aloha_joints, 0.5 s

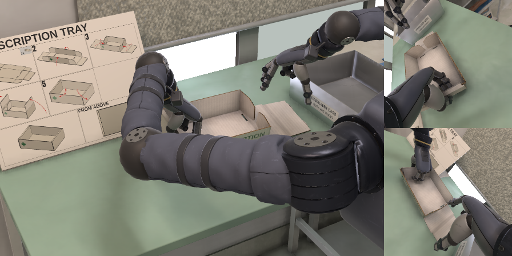R joints 91 46 -89 120 58 -68 59, 521 -100 139, 5 2 -100, 93 37 6, 96, tips 15 -12 123, 24 104 125, 7 106 126, -10 41 67, -22 39 60. L joints 73 28 -71 66 93 -82 -62, 600 150 34, 2 24 -97, 10 97 24, 16, tips 10 -32 123, 22 -62 123, 2 -65 125, -10 -43 56, -22 -42 51. Torso joints 677. Base. Camera -473 782 882, 72 -44 -54, -53 -84 -1
[1.273, 0.496, -1.241, 1.160, 1.616, -1.438, -1.077, 0.17, 0.010, -0.032, 0.123, 0.022, -0.062, 0.123, 0.002, -0.065, 0.125, -0.010, -0.043, 0.056, -0.022, -0.042, 0.051, 1.592, 0.799, -1.560, 2.087, 1.012, -1.180, 1.024, 1.00, 0.015, -0.012, 0.123, 0.024, 0.104, 0.125, 0.007, 0.106, 0.126, -0.010, 0.041, 0.067, -0.022, 0.039, 0.060, 0.677, 0.000, 0.000, 0.000]

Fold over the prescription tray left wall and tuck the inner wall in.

[1.302, 0.465, -1.289, 1.178, 1.539, -1.459, -1.014, 0.16, 0.010, -0.031, 0.123, 0.022, -0.064, 0.123, 0.002, -0.066, 0.125, -0.010, -0.043, 0.056, -0.022, -0.042, 0.051, 1.593, 0.798, -1.560, 2.086, 1.012, -1.180, 1.024, 1.00, 0.016, -0.012, 0.123, 0.024, 0.106, 0.124, 0.007, 0.106, 0.126, -0.010, 0.041, 0.066, -0.021, 0.039, 0.060, 0.677, 0.000, 0.000, 0.000]
